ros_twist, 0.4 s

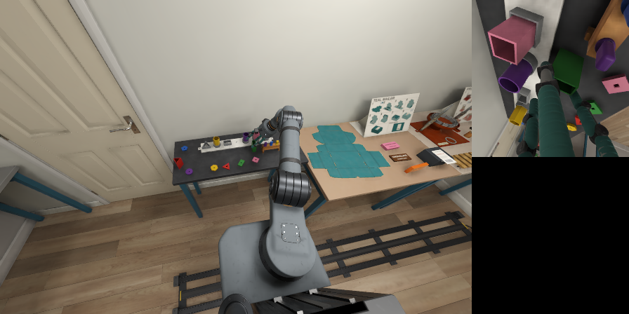R 747 -81 82, 27 44 -86, -44 -73 -52, 63. Base. Head -9 52. Camera 14 157 883, 61 -10 -79, -16 -99 0

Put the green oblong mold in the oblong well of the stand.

twist: {linear: {x: 0.011, y: 0.017, z: 0.058}, angular: {x: 0.01, y: 0.00, z: -0.20}}
gripper: {position: 0.053}
cmd_vel: {linear: {x: 0.000, y: 0.000}, angular: {z: 0.000}}
head: {pan: 0.00, tilt: 0.00}
